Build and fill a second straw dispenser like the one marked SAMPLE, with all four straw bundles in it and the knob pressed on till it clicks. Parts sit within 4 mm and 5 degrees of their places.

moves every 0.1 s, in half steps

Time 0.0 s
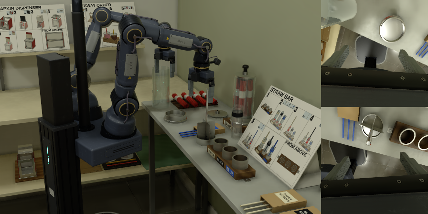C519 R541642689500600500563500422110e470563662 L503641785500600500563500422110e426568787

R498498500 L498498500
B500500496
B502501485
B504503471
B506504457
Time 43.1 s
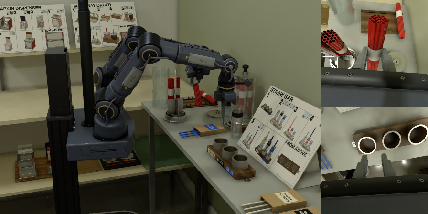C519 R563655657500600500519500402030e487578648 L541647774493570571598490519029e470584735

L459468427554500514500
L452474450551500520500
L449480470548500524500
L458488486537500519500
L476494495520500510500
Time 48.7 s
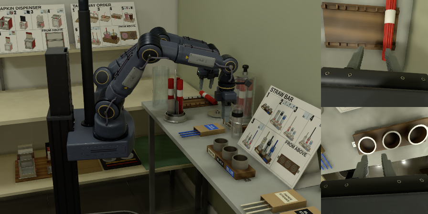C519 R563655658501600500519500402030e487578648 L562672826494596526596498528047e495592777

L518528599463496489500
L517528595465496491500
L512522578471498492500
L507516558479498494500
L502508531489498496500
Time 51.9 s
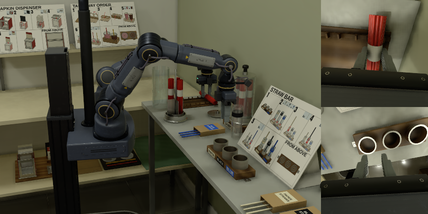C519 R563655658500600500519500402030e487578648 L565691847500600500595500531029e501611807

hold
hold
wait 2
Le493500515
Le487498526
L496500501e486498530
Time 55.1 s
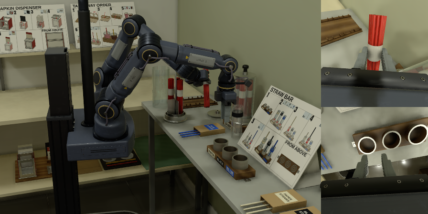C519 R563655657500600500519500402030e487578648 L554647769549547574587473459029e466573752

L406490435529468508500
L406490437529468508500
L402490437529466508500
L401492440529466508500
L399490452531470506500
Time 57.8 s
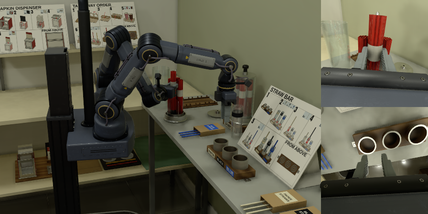C519 R563655658500600500519500402030e487578649 L515650766546498589589501454029e450583724

L498540502
L498542502
L496536501498500502500
L496530501
L498516502
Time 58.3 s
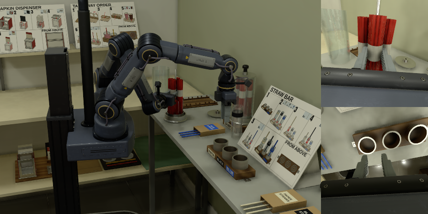C519 R563655657500600500519500402030e487578648 L514660766546499589589501454029e454589719

L498506502
hold
hold
L498500502498500500518
hold
hold
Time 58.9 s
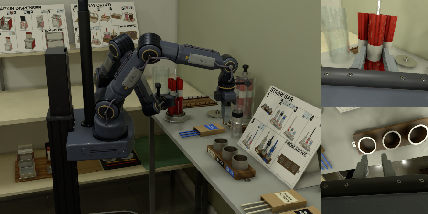C519 R563655658500600500519500402030e487578649 L514661766546500589589500454043e454590719

L498498502500500500500
hold
hold
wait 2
L488482479500500500540
L476466457499498504540
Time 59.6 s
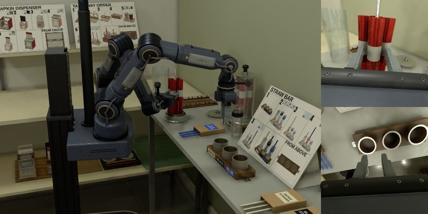C519 R563655658500600500519500402030e487578648 L513658763546500589589501454047e453589719

L468470443496492520540
L468486445493484537540
L468492453491480547540
L468492465489482549540
L467488481485490546500
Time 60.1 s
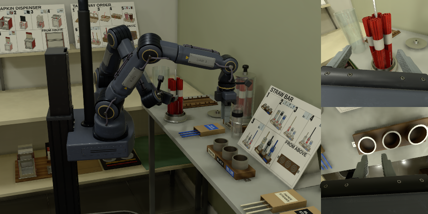C519 R563655657500600500519500402030e487578649 L505655750531521593589529464107e451581727

L467484500480498543500
L468476527472510538500
L470470549465518532500
L470466572462522529500
L472466582462522529500
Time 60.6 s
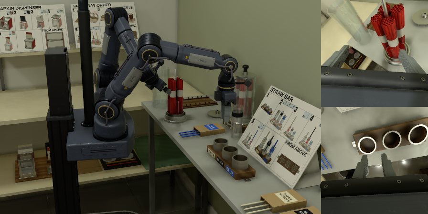C519 R563655658500600500519500402030e487578649 L497648761530555578570542443110e446564756

L473462588462524529500
L473462588462524529500
L475464589462524529500
L479468590462522529500
L484472595462522529500
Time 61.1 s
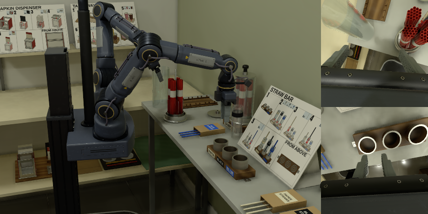C519 R563655658500600500519500402030e487578648 L492639784525585546544533416110e426563805

L488476595465520526500
L495480601469506510500
L503484602474488495500
L509488603476478487500
L513494600478476486500e459528525
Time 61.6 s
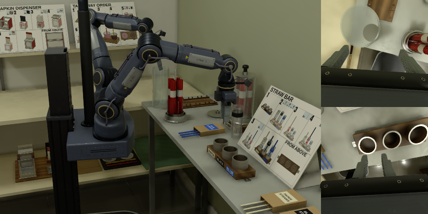C519 R563655658500600500519500402030e487578648 L492635811523595522546509412110e406575823

L516498585484480489500e475518514
L514500566489486492500e489508504
L507500536495492495500
L502498511
hold
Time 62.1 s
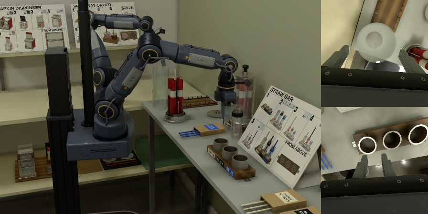C519 R563655658501600500519500402030e487578648 L495635822526595517554500416110e402577825

hold
hold
hold
L498500498
L499500496
hold
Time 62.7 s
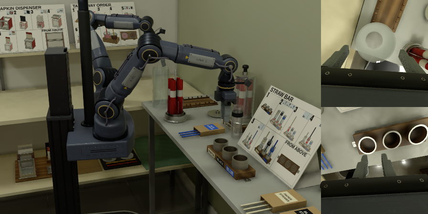C519 R563655658501600500519500402030e487578648 L495635822526595517554500416110e402577825

L498498498
hold
hold
L506526503
L513552505498502500500
L517564507
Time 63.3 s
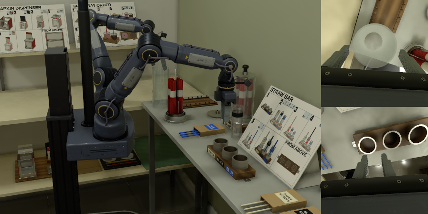C519 R563655658501600500519500402030e487578648 L497642822526595516553500415110e404575823

L515560509
L511546508
L505528505
L502514502
hold
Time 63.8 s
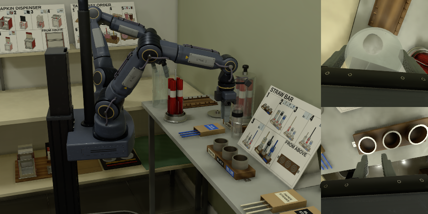C519 R563655658501600500519500402030e487578648 L500651824526595516553500415110e410571819

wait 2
L498498502500500500460
L498498502500500500460
L498500500500500500460
hold
L498500500500500500460
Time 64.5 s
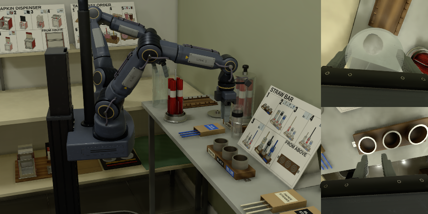C519 R563655658501600500519500402030e487578648 L500651824526595516553500415099e410571818

L498500500500500500490
L496490499500500500490
L496474497500500500490e491510515
L497450495500504498500
L494426489500512498500
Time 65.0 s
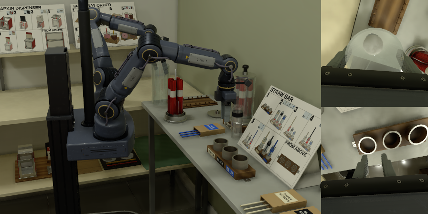C519 R563655658500600500519500402030e487578648 L499645823526595516552500414099e408573821

L492408480500520498500
L490400468500530498500
L490398457500538498500e491522527
L493402454500542498500e504516523
L500402449500534498500e519500508
